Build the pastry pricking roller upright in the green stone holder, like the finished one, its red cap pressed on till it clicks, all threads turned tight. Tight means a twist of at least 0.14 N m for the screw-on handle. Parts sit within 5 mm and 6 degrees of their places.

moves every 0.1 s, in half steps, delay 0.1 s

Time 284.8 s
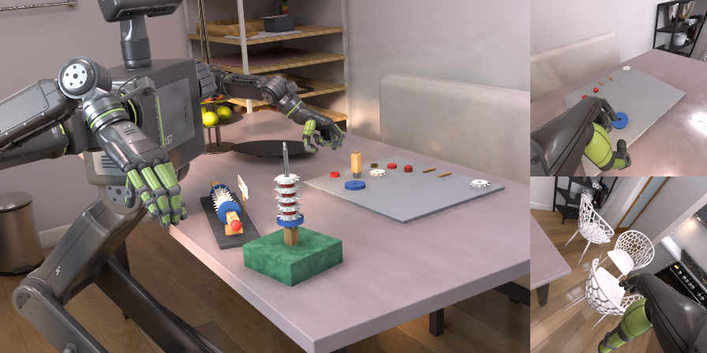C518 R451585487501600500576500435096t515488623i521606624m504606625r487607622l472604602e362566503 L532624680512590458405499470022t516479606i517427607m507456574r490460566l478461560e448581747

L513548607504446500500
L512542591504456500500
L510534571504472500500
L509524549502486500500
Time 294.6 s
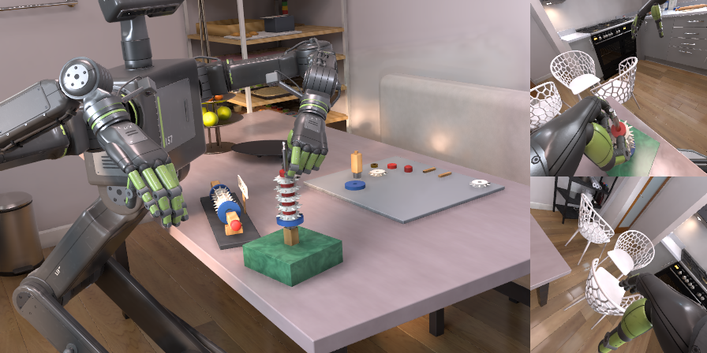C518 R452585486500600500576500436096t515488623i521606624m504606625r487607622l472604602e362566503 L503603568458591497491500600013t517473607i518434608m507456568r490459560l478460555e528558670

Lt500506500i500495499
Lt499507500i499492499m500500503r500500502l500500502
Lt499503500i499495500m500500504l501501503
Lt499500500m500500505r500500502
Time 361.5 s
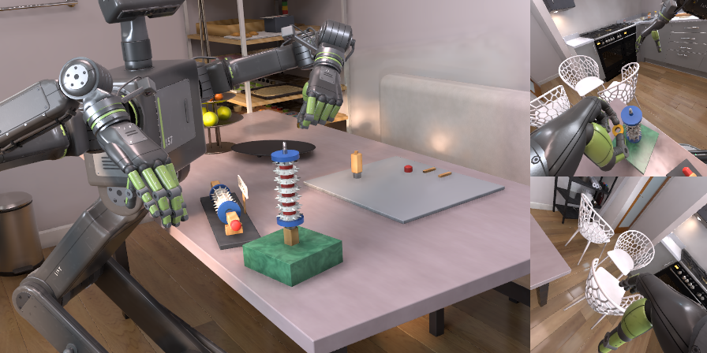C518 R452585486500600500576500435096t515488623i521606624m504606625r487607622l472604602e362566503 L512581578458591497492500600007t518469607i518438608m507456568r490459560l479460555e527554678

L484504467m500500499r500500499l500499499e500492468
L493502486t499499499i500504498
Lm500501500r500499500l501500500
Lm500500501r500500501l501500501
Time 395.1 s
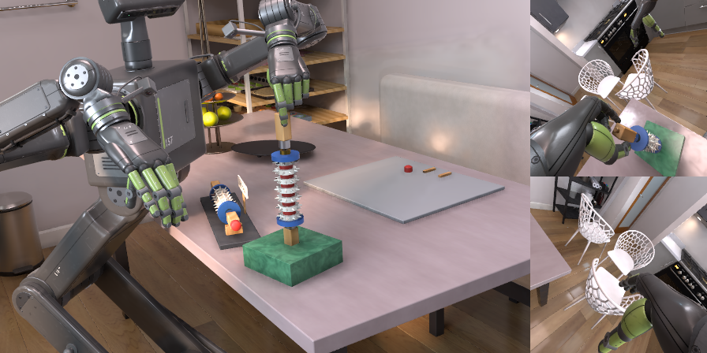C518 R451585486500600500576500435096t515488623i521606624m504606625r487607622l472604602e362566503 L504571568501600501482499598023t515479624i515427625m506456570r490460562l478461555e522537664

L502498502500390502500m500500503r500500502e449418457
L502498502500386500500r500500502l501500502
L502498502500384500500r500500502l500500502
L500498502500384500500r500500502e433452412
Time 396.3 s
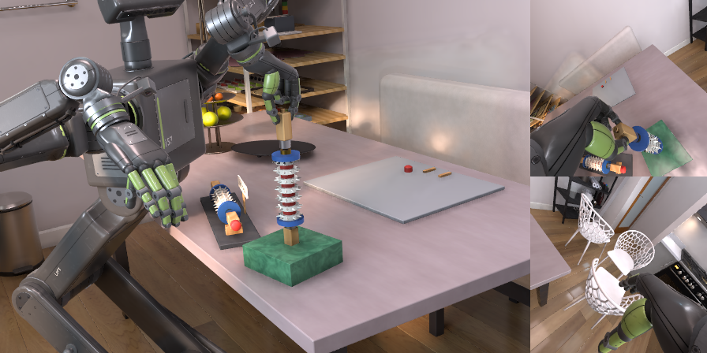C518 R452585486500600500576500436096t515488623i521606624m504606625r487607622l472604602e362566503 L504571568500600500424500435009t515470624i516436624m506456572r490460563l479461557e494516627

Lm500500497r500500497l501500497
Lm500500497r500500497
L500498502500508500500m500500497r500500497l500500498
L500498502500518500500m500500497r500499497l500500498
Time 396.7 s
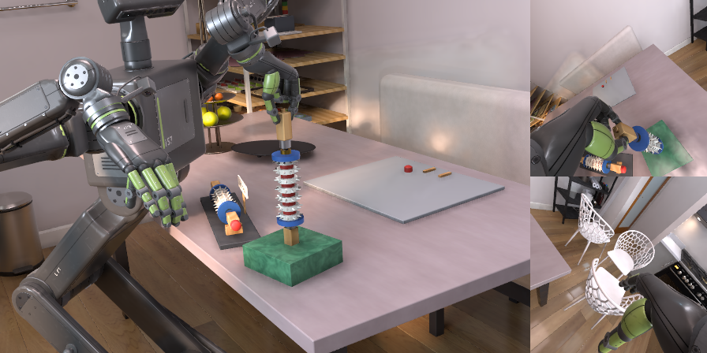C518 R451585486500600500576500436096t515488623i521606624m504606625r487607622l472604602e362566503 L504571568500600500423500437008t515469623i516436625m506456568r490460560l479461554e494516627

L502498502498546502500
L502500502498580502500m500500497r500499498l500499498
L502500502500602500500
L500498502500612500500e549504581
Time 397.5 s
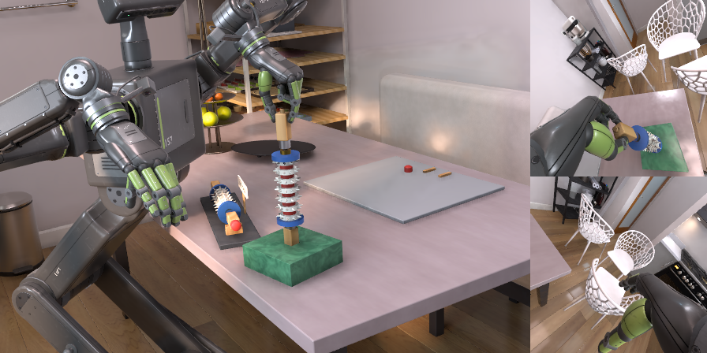C518 R451585486500600500576500436096t515488623i521606624m504606625r487607622l472604602e362566503 L504571568500600500417500555009t515469623i516436625m506455563r490458556l478459551e510520652

L500498502500612502500
L500498502498608502500
L500498500498604502500
L500498500498602500500
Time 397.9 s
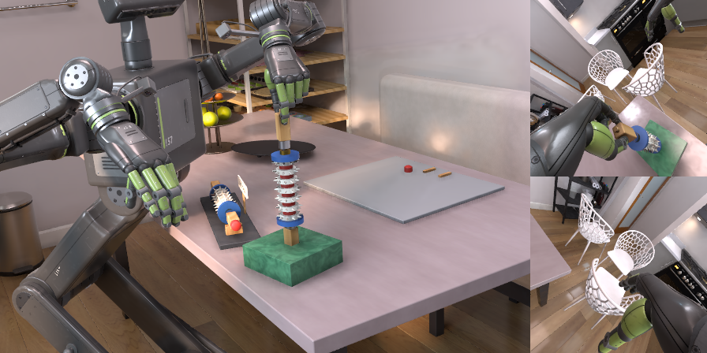C518 R452585486500600500576500435096t515488623i521606624m504606625r487607622l472604602e362566503 L504571568500600501492499600009t515469623i516436625m506455563r490457556l478458551e523540663

L500498502500602500500
L500498502500608500500
L498498502498608500500
L498498502498586500500
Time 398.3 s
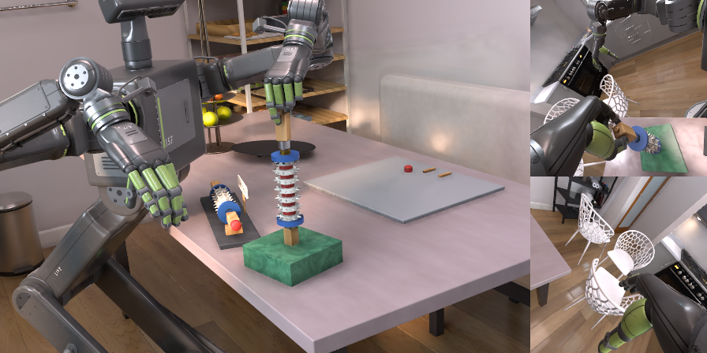C518 R452585486500600500576500435096t515488623i521606624m504606625r487607622l472604602e362566503 L504571568500600500564500577009t515469623i516436625m506455562r490457556l478458551e525553652

L498498502498554500500t501490497i501510497
L500498504500516498500t500497499i500503499
L500498504500480498500t500501500i500499500
L500498504500440498500t500503500i501497500e507478547
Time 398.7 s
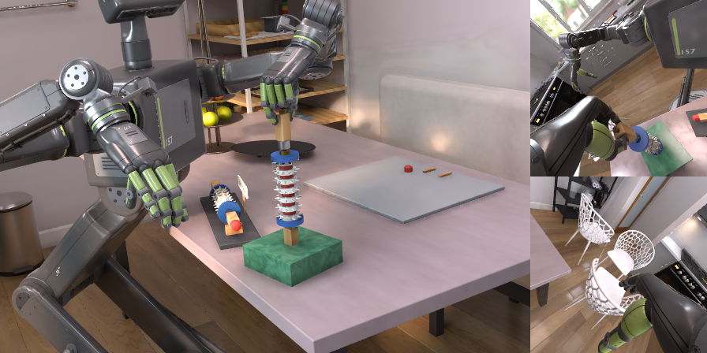C518 R452585486500600500576500435096t515488623i521606624m504606625r487607622l472604602e362566503 L503571567500600500576500565011t515471624i516435625m507455562r490457556l478458551e525554649

L500498504500412500500t500506500i500495500m500500501
L500498504500400500500t500508500i499492500m500501505r500501502l500501501
L500498502500398500500t500506501i499495501m500502507r500502506l501502505e487428553
L500498502500398500500m500502507r500502504l500501504
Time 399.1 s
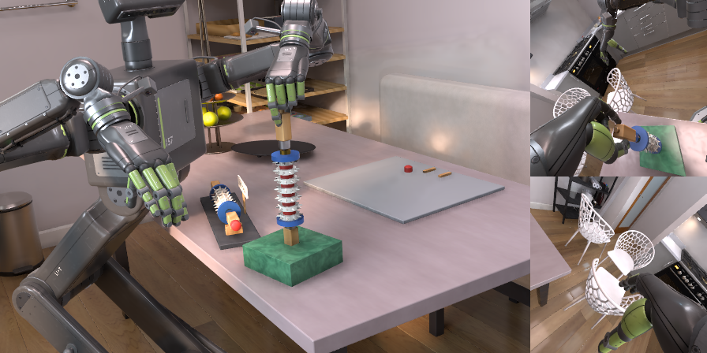C518 R452585486500600500576500436096t515488623i521606624m504606625r487607622l472604602e362566503 L504571568501600501517499599021t515478624i515427625m507457567r490458558l478459553e525544662

L500498502500398500500m500500506r500502506l500500504
L500500502500396502500m500499504r500501505l501501504e461418489
L500498502500392502500m500499503
L500498502500388500500r500500502l501501503
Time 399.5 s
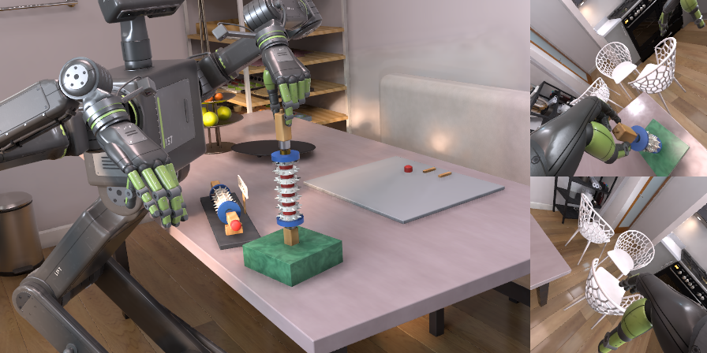C518 R451585486500600500576500435096t515488623i521606624m504606625r487607622l472604602e362566503 L504571568500600501452499588023t515479625i515427626m507457573r490460564l478461558e519531663

L500498502500384498500r500500501e435430424
L502498502500382500500
L502498504500380500500
L500498504502382500500t500494500i500506500
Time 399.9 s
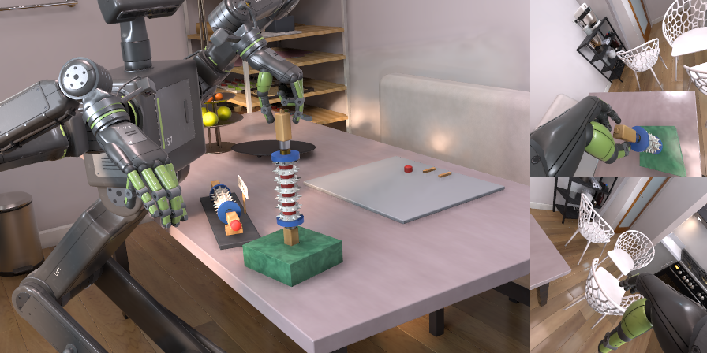C518 R451585486500600500576500435096t515488623i521606624m504606625r487607622l472604602e362566503 L504571568500600499401500511023t515479625i515427626m507456574r490460566l479461560e504515644

L500498504502382500500
L498500502502396500500t500494500i500506500
L498500502500424500500t500495500i500506500
L500500504500454500500t500495500
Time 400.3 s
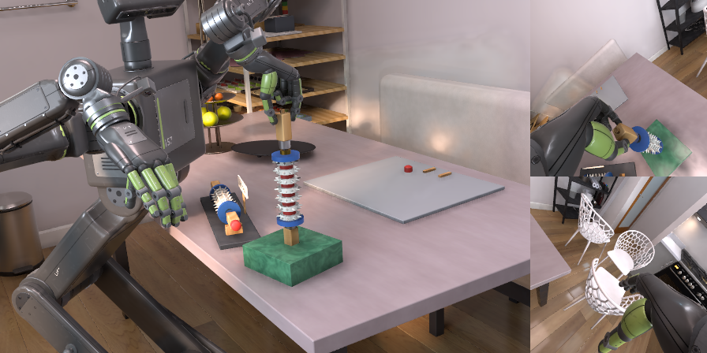C518 R451585486500600500576500435096t515488623i521606624m504606625r487607622l472604602e362566503 L504571568500600500416500446014t515473625i515433626m507456574r490460566l479461560e496516631

L502498504t500497499i500504499
L500498502500496502500t501491497i501509497m500500498r500500498l500500498
Lt502485495i502515495m500500497r500500497
Lt502483495i503516495m500500497l501500497
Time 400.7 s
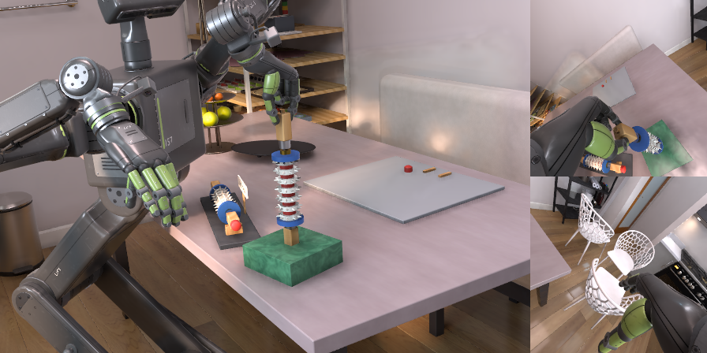C518 R452585486500600500576500436096t515488623i521606624m504606625r487607622l472604602e362566503 L504571568500600500424500435010t515471624i515437625m507456573r490460565l479461559e494517627

Lt502483495i503516495m500500497r500500497
Lm500500497r500500497l501499497
Lm500500497r500500497
Lm500500497r500500497l500500498
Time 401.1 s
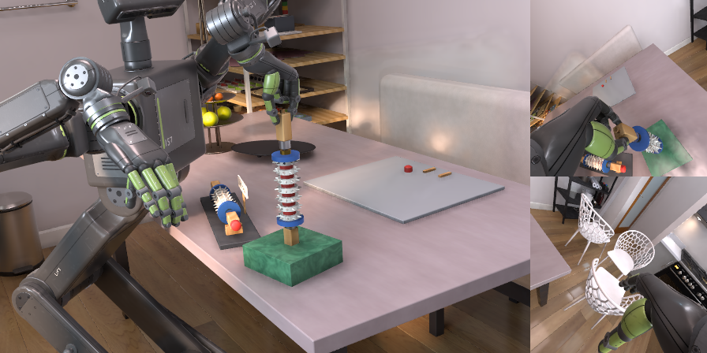C518 R452585486500600500576500436096t515488623i521606624m504606625r487607622l472604602e362566503 L504571568500600500424500435009t515471624i516437625m507456569r490460561l479460555e494517627

Lm500500497r500499497l500500498
hold
Lm500500497r500499498l500499498
hold
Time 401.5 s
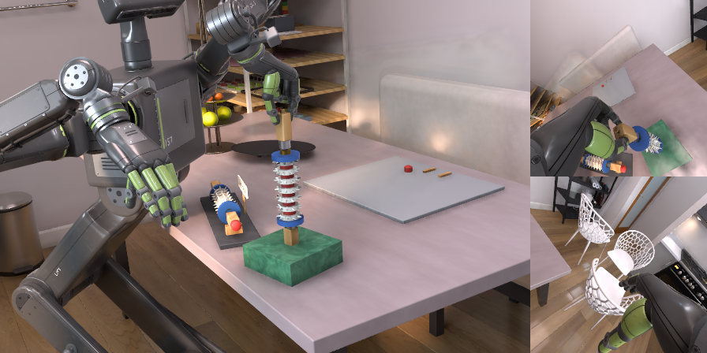C518 R452585486500600500576500435096t515488623i521606624m504606625r487607622l472604602e362566503 L504571568500600500424500435009t515471624i516437625m507456566r490459558l479460553e494517627

L502498502500510500500
L502498502500524500500m500499498r499499499l500499499
L500498502500552500500
L500498502498584500500e526484556
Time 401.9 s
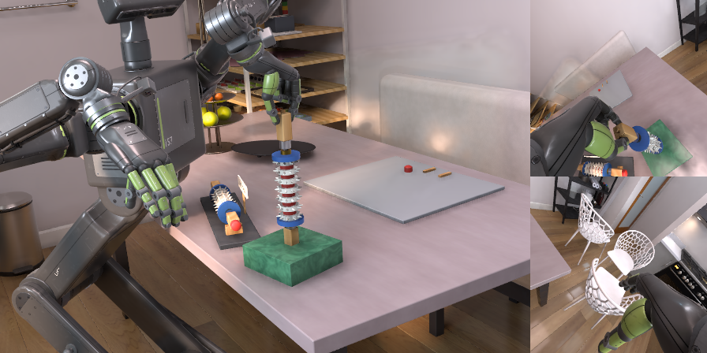C518 R451585486500600500576500435096t515488623i521606624m504606625r487607622l472604602e362566503 L504571568500600500416500445009t516471624i516437625m507456563r490459557l478459551e495517628

L500498502498604502500r500498499
L500498502500612502500
L500498502500614500500e559524586
L500498502498616500500
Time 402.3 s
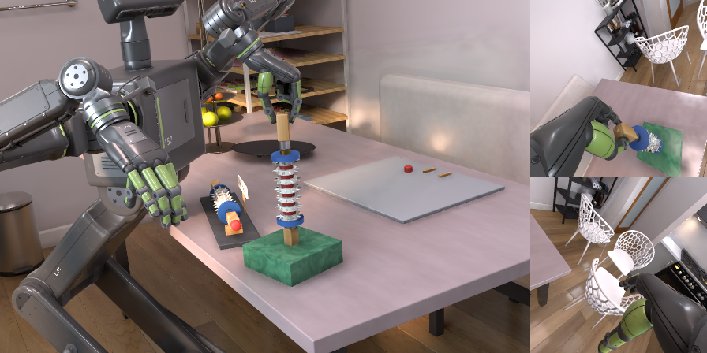C518 R452585486500600500576500436096t515488623i521606624m504606625r487607622l472604602e362566503 L504571568500600501404500529010t516471624i516437625m507455562r490457556l478459551e507517647

L498498502498616502500e561556580
L500498500498616502500
L500498500498612500500
L500498502498608500500
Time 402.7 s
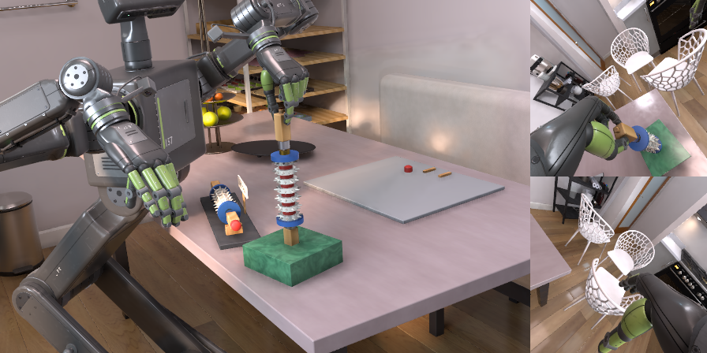C518 R452585486500600500576500436096t515488623i521606624m504606625r487607622l472604602e362566503 L504571568500600500449500586010t516471624i516437625m507455562r490457556l478459551e517527660

L500498502500606500500
L500498502500604500500
L498498502500608500500
L498498502500612500500
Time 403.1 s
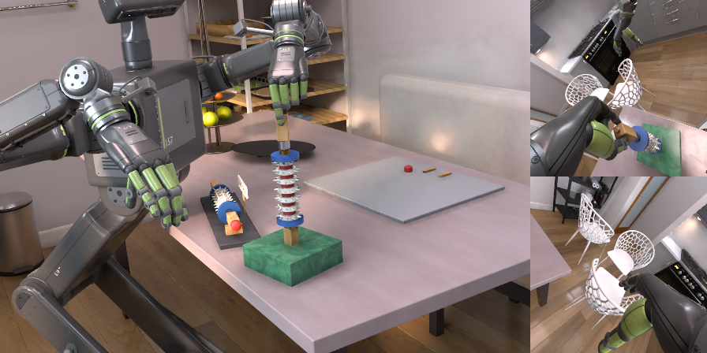C518 R452585486500600500576500435096t515488623i521606624m504606625r487607622l472604602e362566503 L504571568500600501524499597010t516471624i516437625m507455562r490457556l478459551e525544662

L498498502498600502500
L498496502498572502500
L500496504498538500500t501491498i501508498
L500496504500502498500t500501500i500501500
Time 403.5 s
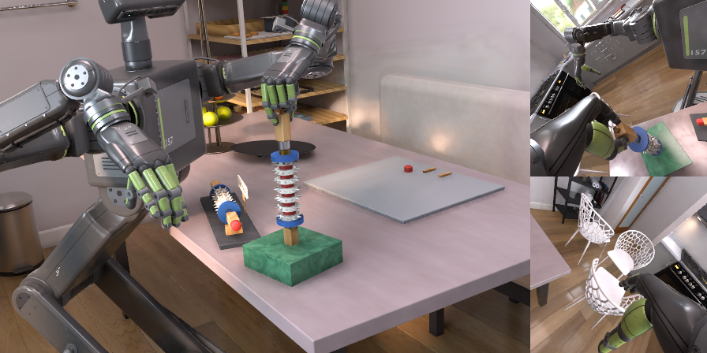C518 R452585486500600500576500435096t515488623i521606624m504606625r487607622l472604602e362566503 L503571567499600500576501564010t516471624i516437625m507455562r490457556l478459551e525554649

L500498504500464498500t500502500i500498500
L500498504500428498500t500504500i500496500e506472557
L500498504500406500500t500508500i500491500m500501503r500501502l500501501
L500498502500396500500t500508500i499491500m500502507r500502505l501503503e490432559
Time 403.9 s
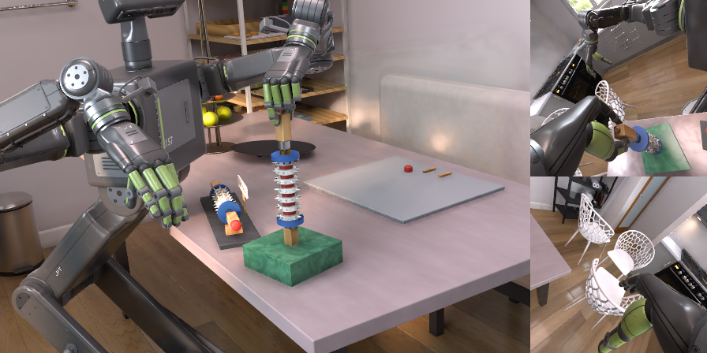C518 R452585486500600500576500436096t515488623i521606624m504606625r487607622l472604602e362566503 L504571568500600500551499586015t516474624i516433626m507455562r490457556l478459551e526552654

L498498502500396500500t499504500i499495500m500501509r500501504l501502505
L498498502500398500500r500502506
L500498502500398502500m499499505r500501505l500500502e464418498
L502498502500394502500r500501504l500500502
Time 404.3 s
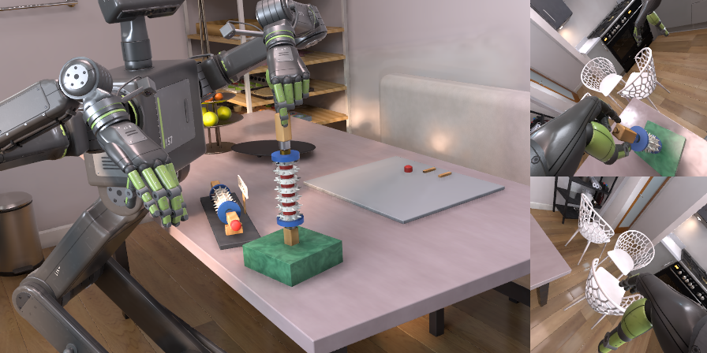C518 R451585486500600500576500435096t515488623i521606624m504606625r487607622l472604602e362566503 L504571568500600501477500597023t515480624i515427626m507457571r490459562l479461556e522537664

L500498502500390500500
L500498502500386500500m500500501r500500502l500500502e440426432
L502498502502384500500r500500501
L502498504502384500500l501500502
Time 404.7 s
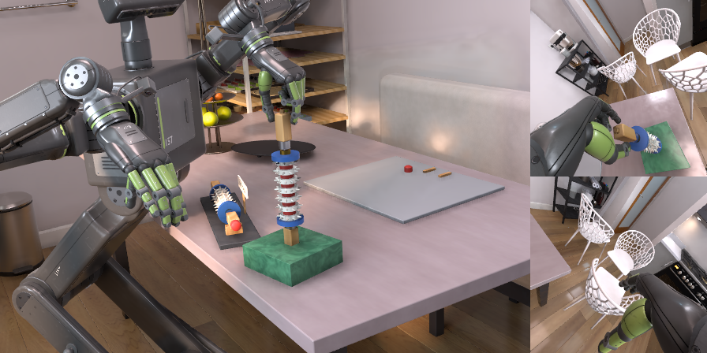C518 R451585486500600500576500435096t515488623i521606624m504606625r487607622l472604602e362566503 L504571568500600500414500551023t515480624i515427626m506456574r490460566l478461558e512521655

L500500504502384500500t501495500i500506500e434472406
L500500504500384500500t500497500i500505500
L500498502500386500500t501493499i501508498m500500499r500500499l500500499e462520409
L500498502502410500500t501487497i501513496m500500497r500500497l500500498
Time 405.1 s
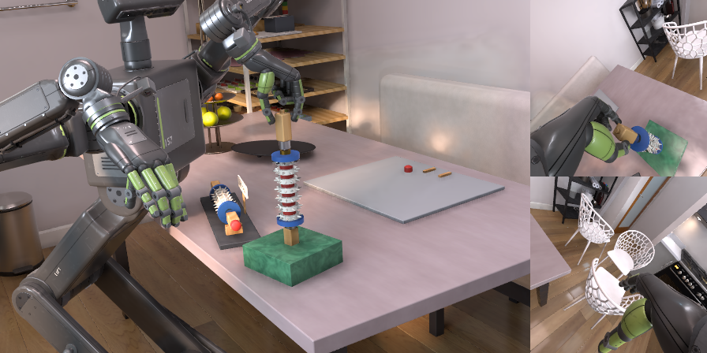C518 R451585486500600500576500435096t515488623i521606624m504606625r487607622l472604602e362566503 L504570568500600499409500459017t515476624i516432625m506456574r490460566l479461559e497515633

L500500502502440500500t501482495i502516495l501500497
L500500504500470500500t499503501i499496501m500500502r500500501l500500501
L500500504t501498500i500501500m500500502r500500501l500500501
Lt503491498i501508498m500500498r500499498l500499499
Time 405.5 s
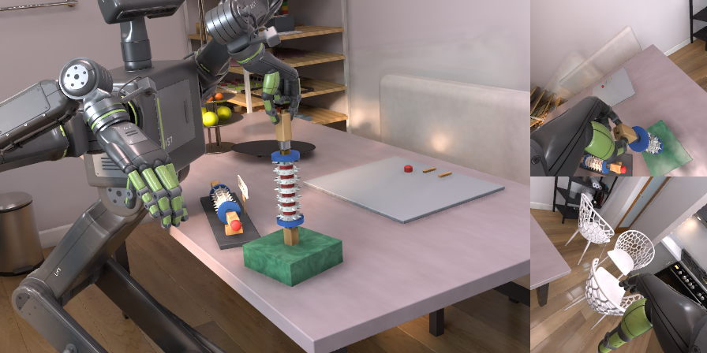C518 R452585486500600500576500436096t515488623i521606624m504606625r487607622l472604602e362566503 L504571568500600500424500435012t515472624i516435624m506457573r490460565l479461558e495518627

Lt502486496i502513496r500500497
Lm500500497r500500497l501499497
Lt500486496i501513496m500500497r500500497
L500498502500504500500m500500497l500499498
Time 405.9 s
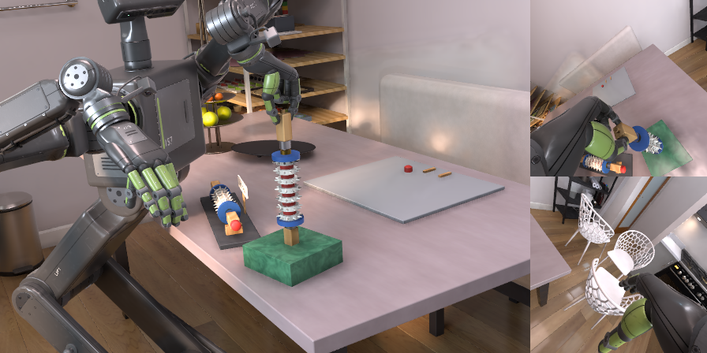C518 R452585486500600500576500436096t515488623i521606624m504606625r487607622l472604602e362566503 L504571568500600500424500435009t516470623i516436624m506457570r490459562l479460556e495518627

L500498502500514500500m500500497r500500497l500500498
L502498502500536500500m500500497l500500498
L502498502500570500500m500500497r500499497l500499498
L502500502498596502500
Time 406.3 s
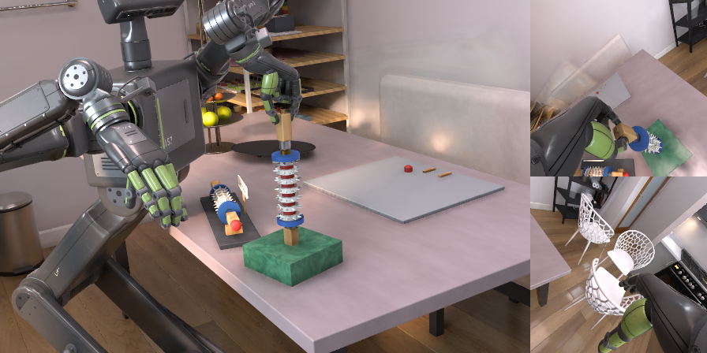C518 R451585486500600500576500435096t515488623i521606624m504606625r487607622l472604602e362566503 L504571568500600501413500451009t515470623i515436624m506456566r490459558l479460553e496517629

L500500504498610502500m500499498l500499498e551502579
L500500502498616502500r499499499
L500500500500618500500
L500500500500616500500e559548582
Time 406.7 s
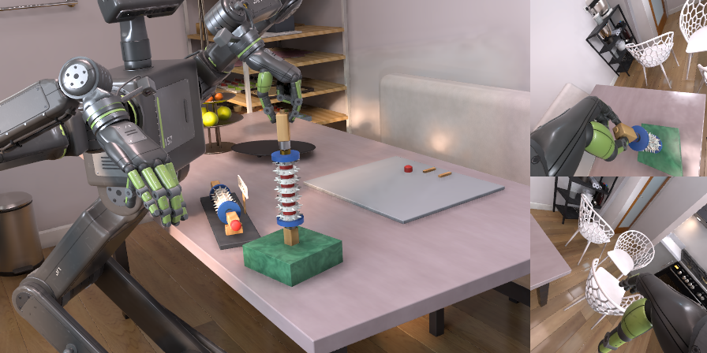C518 R451585486500600500576500436096t515488623i521606624m504606625r487607622l472604602e362566503 L504571568500600500408500540009t515470623i515436624m506455563r490458556l478458551e511521650

L500500502498616502500
L500500502498614502500
L500498502498608500500
L500498500498604500500
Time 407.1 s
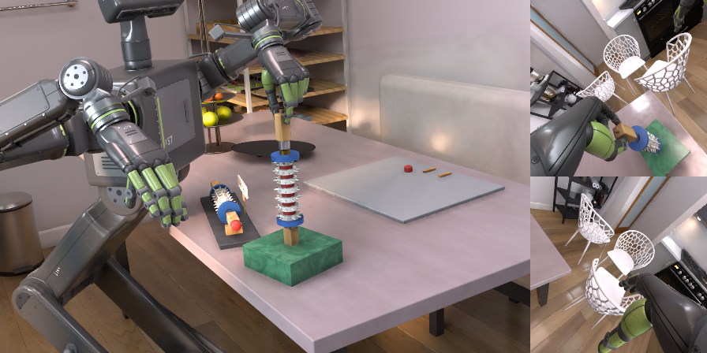C518 R452585486500600500576500436096t515488623i521606624m504606625r487607622l472604602e362566503 L504571568500600500468500595009t515470623i515436624m506455563r490458556l478458551e521536662

L500498500500602500500
L500498500500602500500
L500498502500606500500
L500498502498610500500
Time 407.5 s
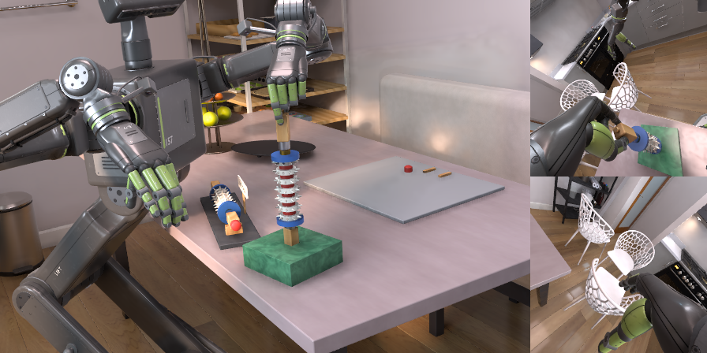C518 R452585486500600500576500435096t515488623i521606624m504606625r487607622l472604602e362566503 L504571567500600501532499595009t515470623i515436624m506455563r490458556l478458551e525547660

L498498502498594500500
L498498504498564500500t500489497i502512497r500499499
L498498504500526500500t500495499i501505499
L500498504500492500500t500501500i500499500r500501500
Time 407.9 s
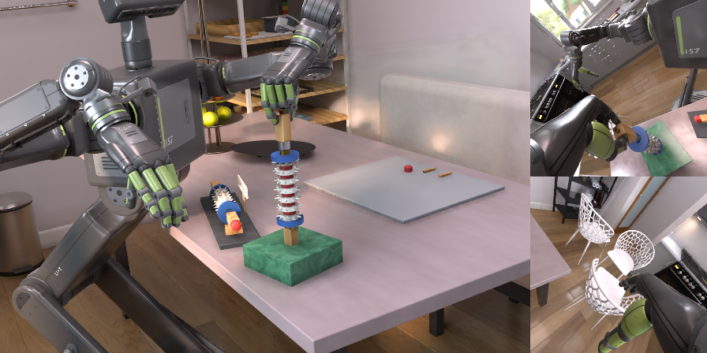C518 R452585486500600500576500435096t515488623i521606624m504606625r487607622l472604602e362566503 L503571567500600500579500561009t515470623i515436624m506455563r490457556l478458551e525555648

L500498504500452498500t500503500i500497500r500501500
L502500504502418498500t500504500i500495500e508472563
L500500504500400500500t501504500
L500498502500396500500i500498500e490432559
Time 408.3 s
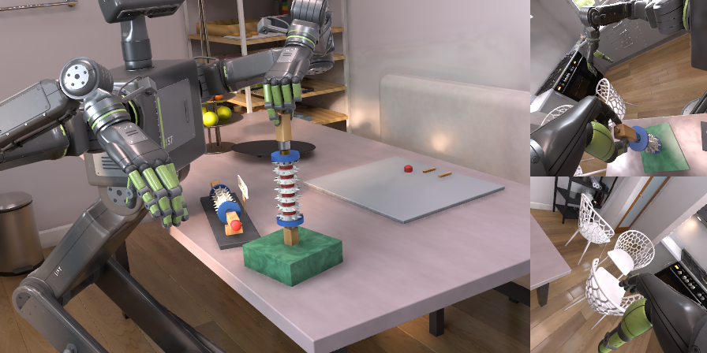C518 R452585486500600500576500436096t515488623i521606624m504606625r487607622l472604602e362566503 L504571568501600501547499588015t515474624i515432624m506455563r490458556l478458551e526553654

L498498502500396500500t500503500i500499500m500501503r500501502l500501502
L498496502500396500500i500499500
L498498502500396500500t500501500
L500498502500392500500m500500502r500500502l501500502e456416471
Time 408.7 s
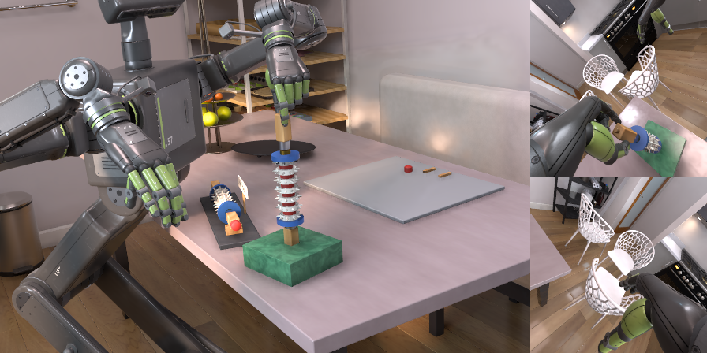C518 R451585486500600500576500435096t515488623i521606624m504606625r487607622l472604602e362566503 L504571568500600501473499596019t515477624i515430625m506456566r490459558l478459552e522538663

L502498502500388500500t500501501i500498501m500500505r500500504l501502503
L502498502500386500500t500502501m500500506r500501504l501502503
L502498502500384500500i500498500m500500505r500502503l501502503e437442416
L502498502500382500500i500499500m500500503r500501503l500500502
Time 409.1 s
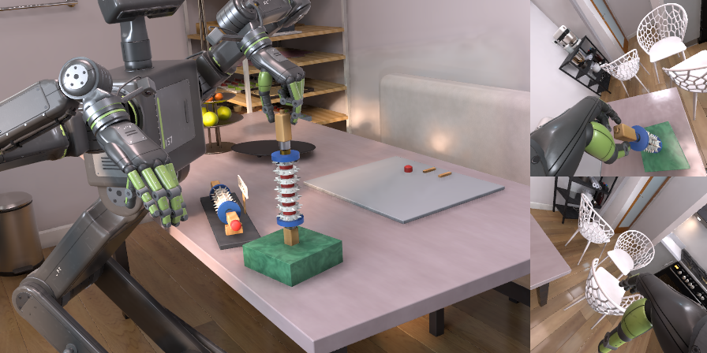C518 R451585486500600500576500436096t515488623i521606624m504606625r487607622l472604602e362566503 L504571568500600500407500537022t515479624i515428625m506457572r490460562l479462556e509519649

L500498504500382500500t501494500i500509500m500500502r500499504l500499504
L500500504502382500500t500494500i500510500r500499503l500499503e440492406
L500500502502392500500t500494500i500505500
L498498502500418500500t500499500i500502500
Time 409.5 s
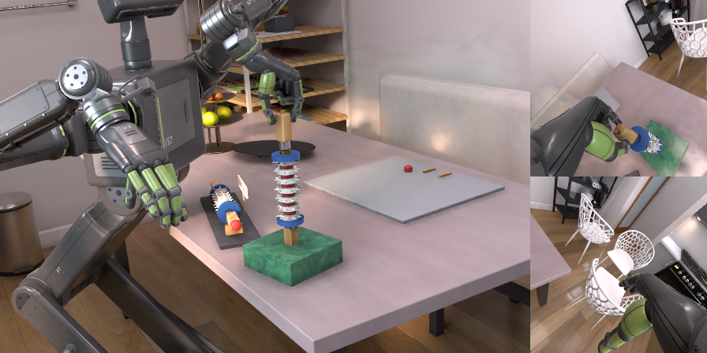C518 R451585486500600500576500435096t515488623i521606624m504606625r487607622l472604602e362566503 L504571568500600500411500455014t515475625i515435625m506457574r490460566l479461560e497516631

L500498504500448500500t501493498i501507498r500500499l500500499
L502500504500476500500t501487496i502514496m500500497r500500497l501500497
Lt501483495i502517494
Lm500500497r500500497l501499497
